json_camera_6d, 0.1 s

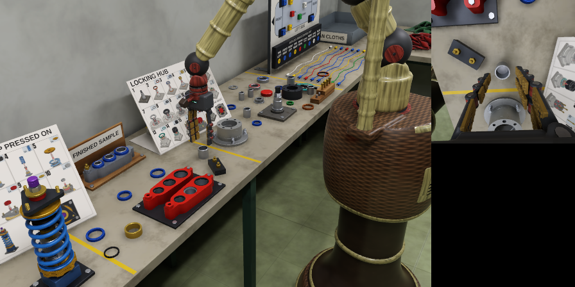R -50 -23 1543, 4 88 48, -81 -25 53, 55. Base. Camera 799, -5 -88 -48
{"arm": {"position": [-0.050, -0.023, 1.543], "rotation": [-0.587, 0.408, -0.700, -0.809, -0.248, 0.533], "gripper": 0.055}, "base": [0.000, 0.000, 0.000]}

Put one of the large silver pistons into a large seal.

{"arm": {"position": [-0.049, -0.011, 1.548], "rotation": [-0.587, 0.409, -0.699, -0.808, -0.249, 0.534], "gripper": 0.055}, "base": [0.000, 0.000, 0.000]}
